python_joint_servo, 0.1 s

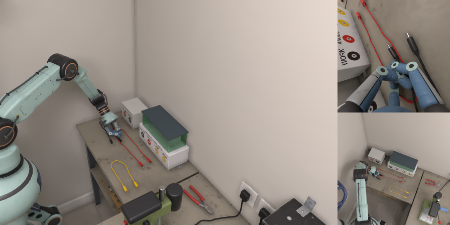R joints -29 61 83 -57 58 -35, 520 118 13, 21 -65 -73, -22 70 -68, 14, tips 0 29 101, -11 -9 123, 2 0 138. Torso joints 280. Camera 50 -990 1047, 48 66 -58, 83 -55 6
arm.servo_j([-0.504, 1.058, 1.440, -1.003, 1.014, -0.607])
arm.gripper.move(0.014)
arm.move_thumb(0.000, 0.029, 0.101)
arm.move_index(-0.011, -0.009, 0.123)
arm.move_middle(0.002, 0.000, 0.138)
torso.move(0.280)

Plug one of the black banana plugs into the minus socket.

arm.gripper.move(0.017)
arm.move_thumb(0.000, 0.029, 0.102)
arm.move_index(-0.013, -0.007, 0.123)
arm.move_middle(0.006, -0.003, 0.134)
